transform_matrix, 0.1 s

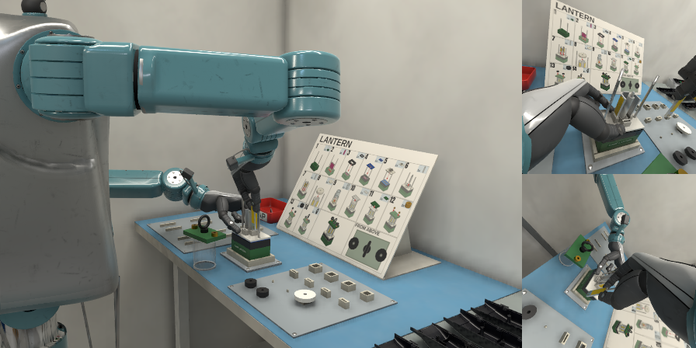R 467 7 154, 26 -1 -97, 4 100 0, 0, tips 15 36 124, 16 58 125, 7 45 63. L 505 101 71, 1 -85 -52, -100 2 -5, 20, tips 19 -21 125, 17 -67 125, 6 -45 64. Base. Camera -91 -911 455, 52 83 -21, 85 -53 1
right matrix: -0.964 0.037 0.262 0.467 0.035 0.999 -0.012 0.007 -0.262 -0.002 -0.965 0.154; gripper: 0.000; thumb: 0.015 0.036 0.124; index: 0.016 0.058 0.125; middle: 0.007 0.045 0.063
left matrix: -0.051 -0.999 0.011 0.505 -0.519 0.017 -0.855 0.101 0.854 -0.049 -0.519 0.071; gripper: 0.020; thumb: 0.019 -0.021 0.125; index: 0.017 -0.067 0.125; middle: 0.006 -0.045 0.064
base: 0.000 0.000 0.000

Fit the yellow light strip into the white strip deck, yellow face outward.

right matrix: -0.966 0.033 0.255 0.462 0.032 0.999 -0.008 0.045 -0.255 0.000 -0.967 0.158; thumb: 0.019 0.066 0.110; index: 0.022 0.027 0.109
left matrix: -0.036 -0.999 -0.004 0.502 -0.532 0.022 -0.847 0.099 0.846 -0.028 -0.532 0.058; gripper: 0.005; thumb: 0.016 -0.028 0.123; index: 0.015 -0.066 0.125; middle: 0.006 -0.044 0.064
